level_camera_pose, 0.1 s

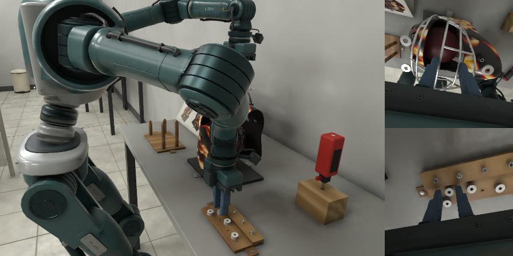R 82 457 634, 1 100 -1, 42 -1 -91, 25. L 138 179 881, -1 100 -2, 41 -1 -91, 37. Base. Camera 489, 1 35 94, 100 -2 0
R521614408501600499542499409025 L535545470499600498541499409037 B500500500

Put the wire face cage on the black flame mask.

R521616408501600499542499409025 L535550470499600498541499409028
